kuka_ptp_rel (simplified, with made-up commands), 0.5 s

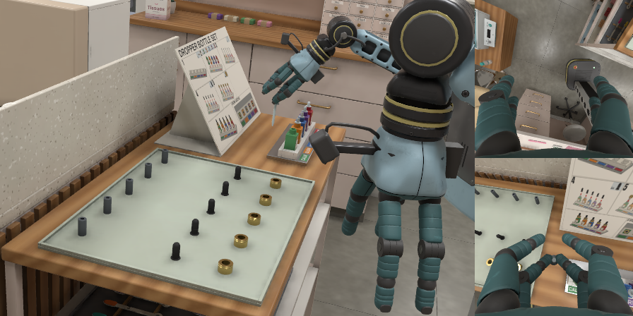R joints 119 135 -101 129 -102 70 -87, 347 -526 1058, 64 -9 -76, -15 -99 0, 23, tips 19 -20 131, 19 20 131, -19 10 132, -19 -10 132. L joints 162 85 -133 112 -74 115 -62, 357 403 1162, 0 0 -100, 0 -100 0, 112, tips 19 66 131, 19 -66 131, -19 -66 131, -19 66 131. Torso joints 725. Base. Camera 564 903 1459, -10 -92 -38, -99 6 10

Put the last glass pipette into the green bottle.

R: PTP_REL {A1 0.47, A2 6.41, A3 1.89, A4 -6.69, A5 3.17, A6 0.64, A7 -11.75}
R: GRIP(23.4)
